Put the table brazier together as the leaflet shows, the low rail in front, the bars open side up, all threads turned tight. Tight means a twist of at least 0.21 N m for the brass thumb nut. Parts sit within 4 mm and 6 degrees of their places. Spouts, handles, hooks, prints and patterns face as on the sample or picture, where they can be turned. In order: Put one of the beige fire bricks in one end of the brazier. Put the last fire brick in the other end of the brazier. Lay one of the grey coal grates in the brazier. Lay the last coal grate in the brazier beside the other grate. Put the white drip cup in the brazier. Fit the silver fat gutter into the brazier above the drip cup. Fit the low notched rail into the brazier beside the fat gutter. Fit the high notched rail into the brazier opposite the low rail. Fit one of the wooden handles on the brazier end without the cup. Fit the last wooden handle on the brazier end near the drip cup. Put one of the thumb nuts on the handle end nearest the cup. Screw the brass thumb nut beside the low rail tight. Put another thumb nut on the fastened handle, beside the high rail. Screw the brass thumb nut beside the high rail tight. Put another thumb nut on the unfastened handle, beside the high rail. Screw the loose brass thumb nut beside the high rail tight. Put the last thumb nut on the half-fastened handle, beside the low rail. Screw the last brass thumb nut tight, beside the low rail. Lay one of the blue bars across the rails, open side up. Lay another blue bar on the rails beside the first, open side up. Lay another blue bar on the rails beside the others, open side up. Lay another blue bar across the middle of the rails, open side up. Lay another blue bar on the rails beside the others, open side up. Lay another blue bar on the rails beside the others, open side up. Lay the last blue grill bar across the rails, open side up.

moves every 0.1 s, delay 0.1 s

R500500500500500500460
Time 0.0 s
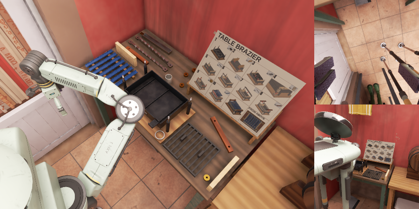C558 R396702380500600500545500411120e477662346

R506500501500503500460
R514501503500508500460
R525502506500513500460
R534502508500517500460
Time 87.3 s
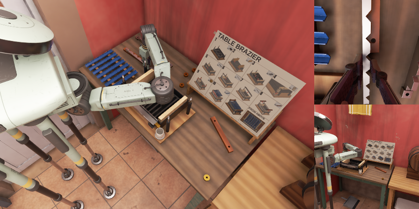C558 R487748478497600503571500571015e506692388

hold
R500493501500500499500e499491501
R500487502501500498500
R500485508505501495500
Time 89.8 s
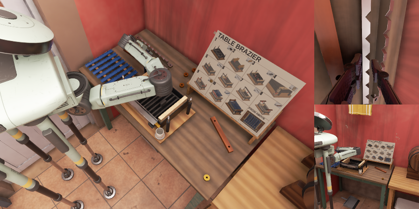C558 R488750499546579541558439553021e504688396

R500499499
R498497498
R497495497
R496494497
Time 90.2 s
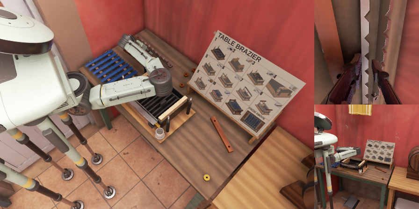C558 R488749498546579541559439553021e504688396

R496492496500500500507
R493488494
R493488495498500502500
R496492499495500505500
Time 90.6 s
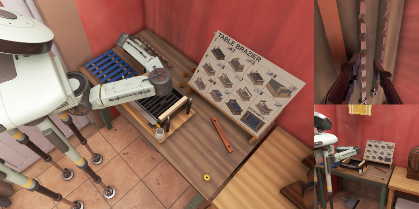C558 R485745496545579541559439553028e504686395

R499496503491500509500
R501499505489500512500e498498510
R501500507488500514500e497498514
R502500507487500514500
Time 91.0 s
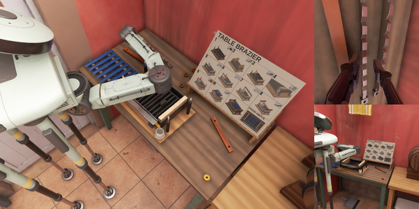C558 R485744497534589530566455560028e504685397

R501500507487500514500
R502499507487500514500
R501500507487500514500
R501499507488500513500
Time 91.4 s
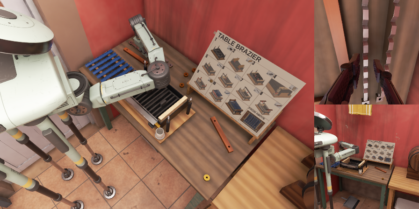C558 R486744500515598513573480566028e502686404

R501500505490500510500
R501500503493500507500
R500500502496500504500
hold
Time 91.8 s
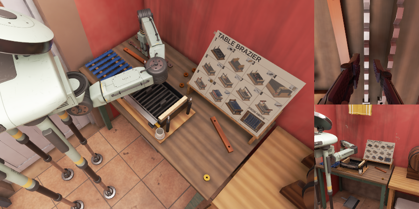C558 R486743502501600500574499567028e500688412

hold
hold
R500508500e501502497
R500516500e501505498
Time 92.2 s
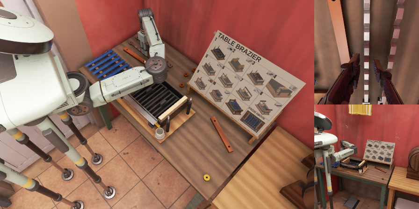C558 R486743502500600500574500567028e500688413

R500519499e501508500
R500517500e501508499
R500513500e501505498
R500510500
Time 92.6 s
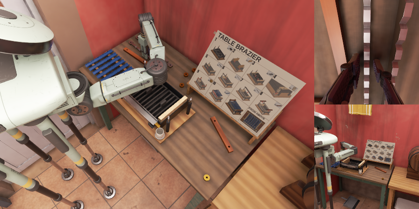C558 R486751502500600500574500567028e500691413

hold
hold
R500500500
R500500500500500501478
hold
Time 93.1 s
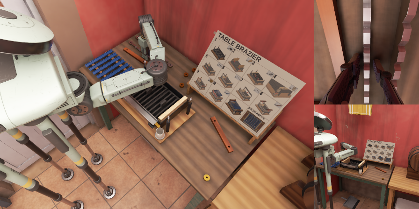C558 R486753502501600500574500567028e500692413

hold
hold
hold
hold
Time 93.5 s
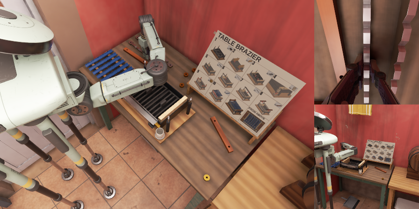C558 R486753502500600500574500567012e500692413

hold
hold
hold
hold
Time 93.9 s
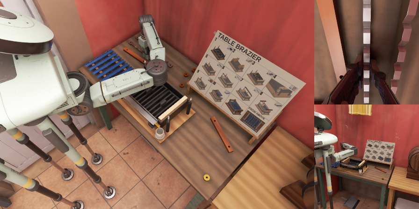C558 R486753502500600500574500567012e500692413

R500491500
R500480497
R500467489
R500459478e504478481
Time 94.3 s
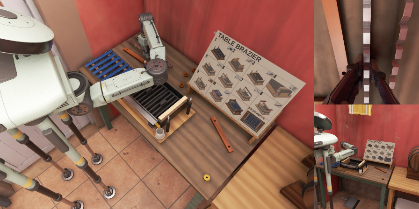C558 R486748502500600500574500567012e500691413

R500455469e506477471
R500456462e506477466
R500457460500500500500e505480464
R500458459e503481464
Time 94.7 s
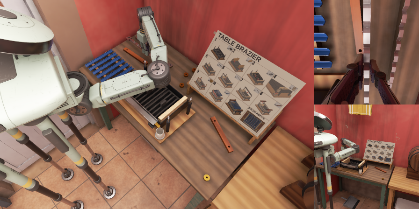C558 R486733491500600500574500567012e502683402

R500458460e501482465
R500459459e499481465
R500463457e498484463
R500469451e496485456
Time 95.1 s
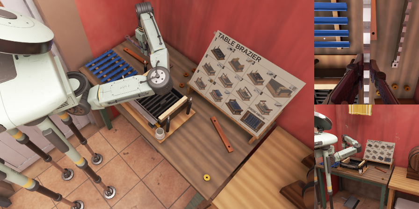C558 R486715472500600501574499567012e503675387

R500480447e491480447
R500488443e489485442
R500493442e488495443
R500495443e487504445
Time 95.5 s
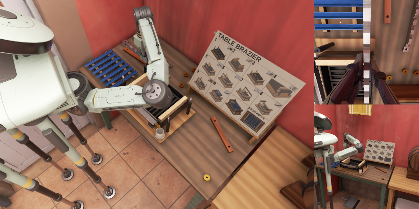C558 R485708451500600501574499567012e500669366

R500495442e478495441
R500494443e474496442
R500494443e472502445
R500496444e465499445
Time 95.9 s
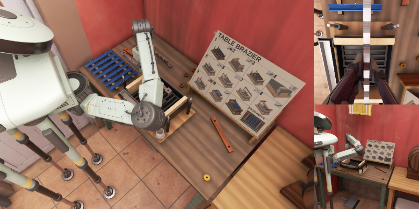C558 R485706427500600501574499567012e492669342

R500496444e460499446
R500496448e455494451
R500502459e463500463
R500507470e475506475
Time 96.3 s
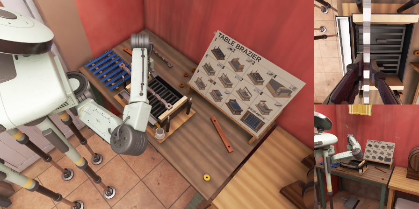C558 R485705405500600501574499567012e476669321

R500512484e488509486
R500513494e492501493
R500508500e495496498
R500502500e497496499
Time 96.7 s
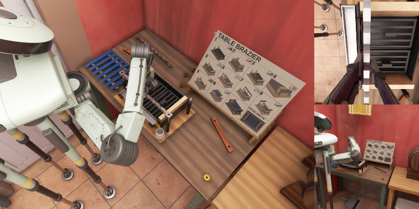C558 R485710400500600500574500567012e468671314

hold
hold
hold
R500500500
R500502500
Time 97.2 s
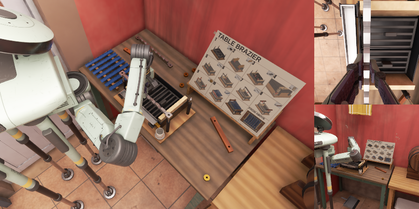C558 R485711400500600500574500567012e468670313

R500503500
R500504501
R500504500
R499504500
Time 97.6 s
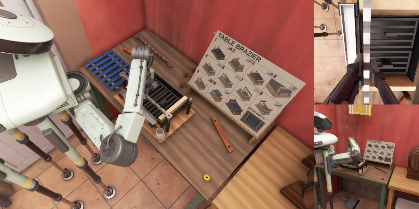C558 R485712400500600500574500567012e468671313

R500503500
R500503500
R500504500
R499504500
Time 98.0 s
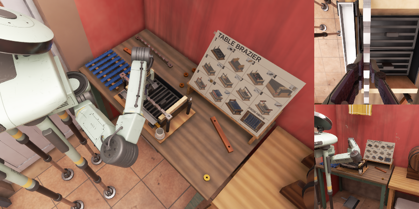C558 R485714400500600500574500567012e468672313

R500504500
R500503500
hold
hold
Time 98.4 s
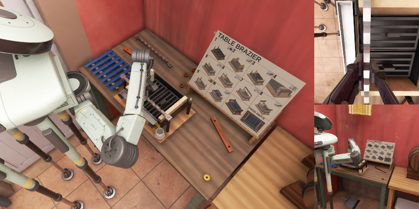C558 R485716400500600500574500567012e469674313

hold
R500508500e499501499
R500516500e500506498
R500517500e500507498
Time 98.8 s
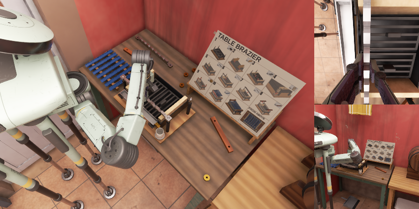C558 R485719400500600500574500567012e468674312

R499511500
R499504500
hold
R500499500
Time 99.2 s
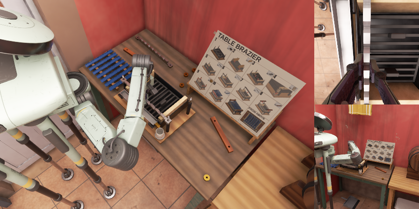C558 R484724400500600500574500567012e468676312

hold
R500500500500500500510
hold
hold
hold
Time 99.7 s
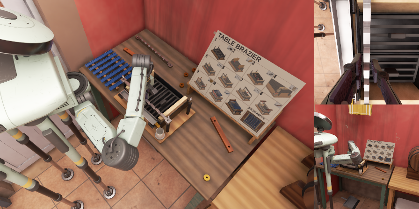C558 R485724400500600500574500567022e469676312

R500498500
R500488500
R500477501500500500506
R501471509e505481511
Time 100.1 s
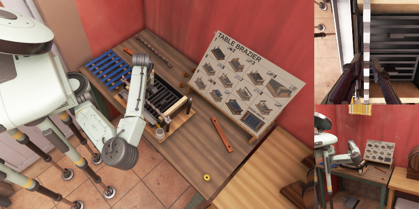C558 R485721400500600500574500567022e469676312

R502473520e512476520
R503482536e523474533
R504490549500501500500e531476544
R505495557e533477552
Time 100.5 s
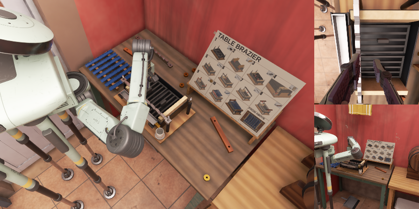C558 R486711410500600500574500567028e473667319

R505497557e535490554
R505497557e535500556
R505498557501501500500
R505498558e526504559
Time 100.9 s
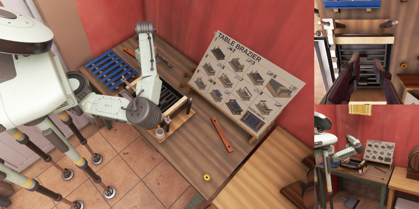C558 R488710431500600500575501567028e488662342

R505498559501501499500e523507560
R505500559
R505504557500501499500
R505511556
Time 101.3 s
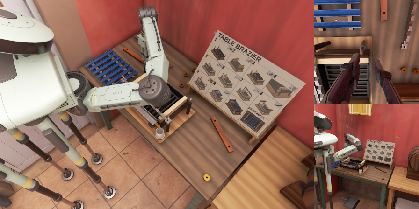C558 R490709454500600500575501566028e497663366

R505519554501501500500e504507551
R505525552e502510546
R505528551e500512547
R505529551501501499500
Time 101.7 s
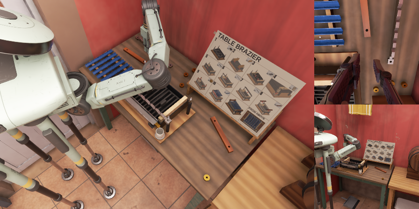C558 R492716479499600499576501565028e499665388

R505530551
R505529550
R505529550e490518546
R505528544501501499500e489516539
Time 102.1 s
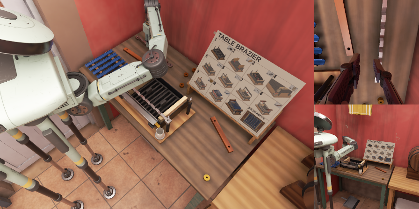C558 R494728500499600499577501564028e498673408

R504527536e490517533
R503524522e494514519
R502521510e498510509
R502513502
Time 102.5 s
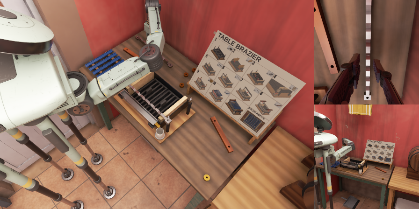C558 R495737513500600499577501563028e494679423

hold
hold
hold
R501510500
R501520500
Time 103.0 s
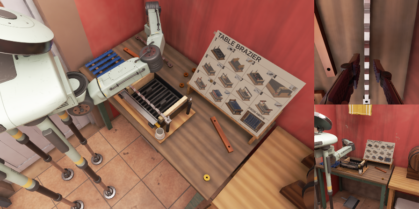C558 R495740513500600500577500563028e494680423

R500525500
R500523500
R500517500
R500513500
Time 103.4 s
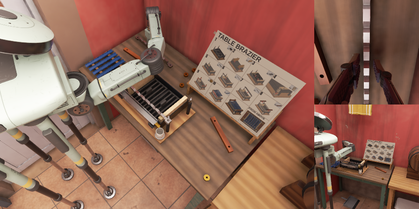C558 R495749513500600500578500563028e495685423

R500506500
hold
hold
R500500500500500500479
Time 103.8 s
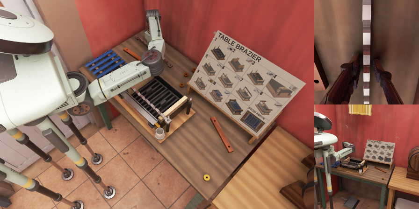C558 R495752513500600500577500563028e495687423

hold
hold
hold
hold
